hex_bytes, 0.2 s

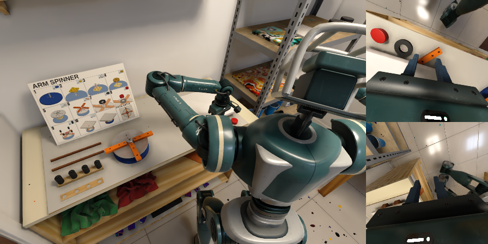R 594 582 724, 0 100 -1, 39 -1 -92, 34. L 210 684 691, 0 100 0, -79 0 -61, 42. Base. Camera 771, 4 71 70, 100 -5 0

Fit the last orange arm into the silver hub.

800800800800800800AFF83489D82F7FE805B579D3800800800
